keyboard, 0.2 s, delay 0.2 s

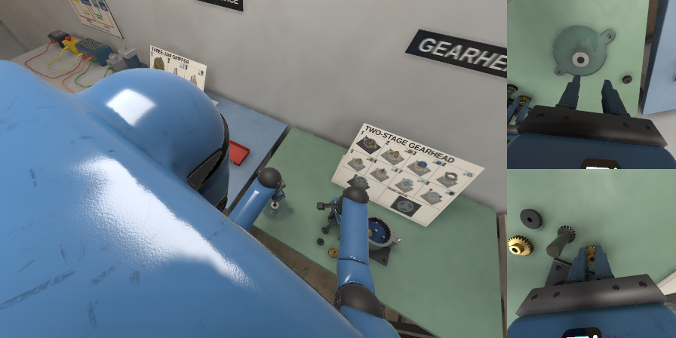R 335 826 284, 0 100 0, -11 0 99, 17. L 91 760 374, 18 95 24, -47 -13 87, 41. Base. Head 52 57. Camera 852, 0 84 55, 100 0 0

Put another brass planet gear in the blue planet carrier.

R> d16 r22 w11 i6 q6 l3 x8
